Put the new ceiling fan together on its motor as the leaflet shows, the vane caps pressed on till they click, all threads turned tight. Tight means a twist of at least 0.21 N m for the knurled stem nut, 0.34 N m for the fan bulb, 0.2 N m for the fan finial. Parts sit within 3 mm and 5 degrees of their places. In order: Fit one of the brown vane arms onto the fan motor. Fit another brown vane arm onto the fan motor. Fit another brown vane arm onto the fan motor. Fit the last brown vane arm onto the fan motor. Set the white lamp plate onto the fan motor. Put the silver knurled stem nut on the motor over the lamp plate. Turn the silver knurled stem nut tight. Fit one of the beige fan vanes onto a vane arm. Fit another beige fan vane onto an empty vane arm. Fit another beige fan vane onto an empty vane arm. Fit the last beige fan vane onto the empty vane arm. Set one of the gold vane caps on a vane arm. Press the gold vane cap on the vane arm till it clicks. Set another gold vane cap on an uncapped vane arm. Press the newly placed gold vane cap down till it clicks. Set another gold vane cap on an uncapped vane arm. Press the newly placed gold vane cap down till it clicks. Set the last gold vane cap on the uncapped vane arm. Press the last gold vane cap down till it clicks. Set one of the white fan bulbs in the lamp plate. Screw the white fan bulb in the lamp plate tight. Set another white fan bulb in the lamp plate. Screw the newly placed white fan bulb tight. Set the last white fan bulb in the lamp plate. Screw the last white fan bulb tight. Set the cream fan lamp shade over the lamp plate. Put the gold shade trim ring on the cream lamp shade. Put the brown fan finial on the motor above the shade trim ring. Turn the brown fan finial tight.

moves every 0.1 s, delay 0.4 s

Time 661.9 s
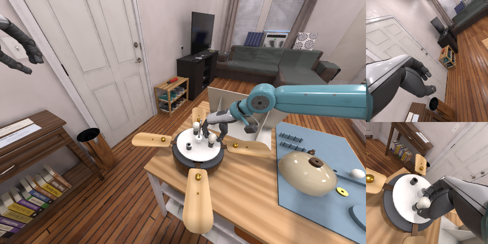C540 R530589336500600499419500559030t515524624i521570625m504567626e608522283 L403519332498594534505534406026t515474624i521432625m505432625e369524245 E500539

R499499500500549500500i499491498e471492517
R499499500500554500500
R499499501500556500500e454491521
R499499501500556500500
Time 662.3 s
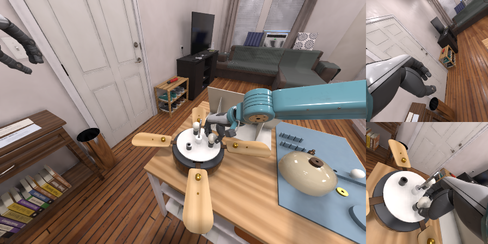C540 R530589336500600499453500588028t515526624i521570625m504568625e605519284 L403519332498594534505534406026t515474624i521432625m505432625e369524245 E500539

R500499500500556500500
R500499500500557500500e453507515
R500499501499557499500
R500499500499550499500t503512497i500493498
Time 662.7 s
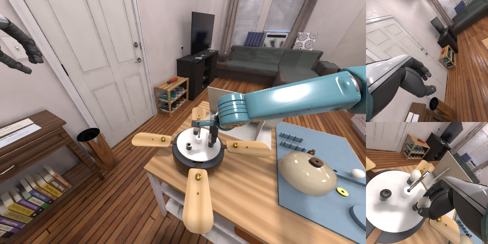C540 R530589336499600499536501593028t514525624i521568625m504567625e585516294 L403519332498594534505534406026t515474624i521432625m505432625e369524245 E500539

R500499500500541500500e474510506
R500499500500526500500
R500499500500511500500
hold
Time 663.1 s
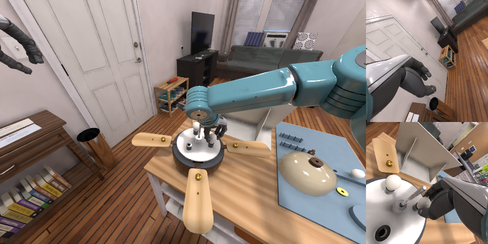C540 R530589336500600499593501537028t514525624i521568625m504567625e568521299 L403519332498594534505534406026t515474624i521432625m505432625e370524245 E500539

hold
hold
hold
R500497501
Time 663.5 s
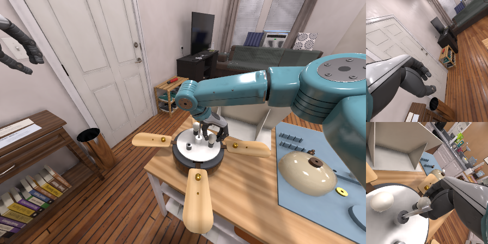C540 R529590336499600500600501506027t515526624i521569625m504567625e564523300 L403520332498594534505534406026t515474624i521432625m505432625e369524245 E500539

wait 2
Rt502508499i500495499m500498500
R500497501500498500500t500502500i500499500m500499500
R500497501500486500500t500499500i500501500m500501500
R500498501501472500500t500499500i500501500m500501500
R500499500501459500500t500498500i500502500m500502500e524487494
R501500499500450500500i500503500m500502500
